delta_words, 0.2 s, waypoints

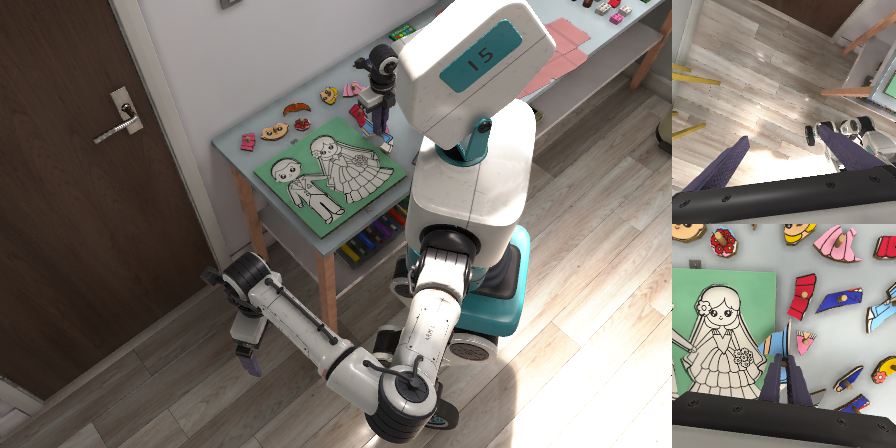R 102 1236 1138, 0 100 0, 82 0 57, 10. L -156 1038 410, 0 100 0, 28 0 96, 128. Base. Camera 1304, -2 84 54, 100 2 0

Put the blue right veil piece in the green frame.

R left 42 down 2 near 26 tipnear 1 ccw 18 close 10 L right 0 B500500500
